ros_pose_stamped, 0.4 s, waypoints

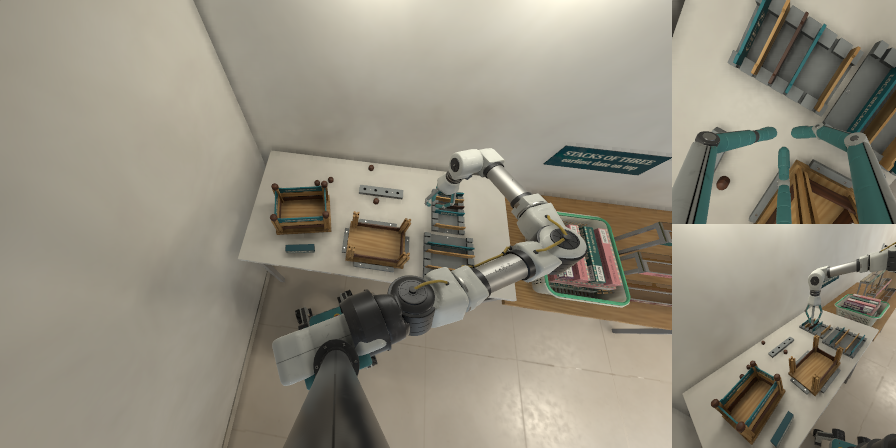R 370 -598 142, 0 1 -100, -88 48 0, 22, tips 0 -17 199, 15 9 199, -15 9 199. Base. Camera 31 -32 1134, 36 -12 -92, -34 -94 -1
pose: {position: {x: 0.3697, y: -0.5982, z: 0.1423}, orientation: {x: -0.512, y: 0.859, z: 0.003, w: 0.004}}
gripper: {position: 0.0218}
thumb: {thumb_x: 0.0000, thumb_y: -0.0171, thumb_z: 0.1992}
index: {index_x: 0.0151, index_y: 0.0088, index_z: 0.1990}
middle: {middle_x: -0.0150, middle_y: 0.0086, middle_z: 0.1993}
base: {forward: 0.0000, left: 0.0000, turn_left: 0.000}

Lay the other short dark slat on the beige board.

pose: {position: {x: 0.3663, y: -0.7123, z: 0.0974}, orientation: {x: -0.512, y: 0.859, z: 0.000, w: 0.000}}
gripper: {position: 0.0214}
index: {index_x: 0.0145, index_y: 0.0090, index_z: 0.1989}
middle: {middle_x: -0.0143, middle_y: 0.0085, middle_z: 0.1995}
base: {forward: 0.0000, left: -0.0002, turn_left: 0.000}
